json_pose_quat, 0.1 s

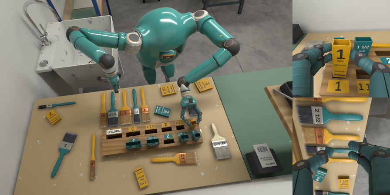R 281 -419 180, 0 -1 -100, -99 16 0, 28, tips 0 -24 145, 12 22 146, -12 22 147. L 633 -93 124, 93 -19 -31, -23 -97 -10, 28, tips 0 23 145, 12 -23 146, -12 -23 147. Base. Camera 842 -411 1010, -46 14 -88, 37 93 -5
{"right": {"position": [0.281, -0.419, 0.180], "rotation": [0.004, 0.648, -0.762, 0.005], "gripper": 0.028, "thumb": [0.000, -0.024, 0.145], "index": [0.012, 0.022, 0.146], "middle": [-0.012, 0.022, 0.147]}, "left": {"position": [0.633, -0.093, 0.124], "rotation": [0.028, 0.801, -0.125, 0.585], "gripper": 0.028, "thumb": [0.000, 0.023, 0.145], "index": [0.012, -0.023, 0.146], "middle": [-0.012, -0.023, 0.147]}, "base": [0.000, 0.000, 0.000]}

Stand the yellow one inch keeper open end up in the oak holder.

{"right": {"gripper": 0.029, "index": [0.012, 0.023, 0.146], "middle": [-0.012, 0.022, 0.146]}, "left": {"position": [0.629, -0.089, 0.117], "rotation": [0.041, 0.790, -0.115, 0.600], "gripper": 0.014, "thumb": [0.000, 0.017, 0.143], "index": [0.012, -0.019, 0.145], "middle": [-0.012, -0.019, 0.146]}}
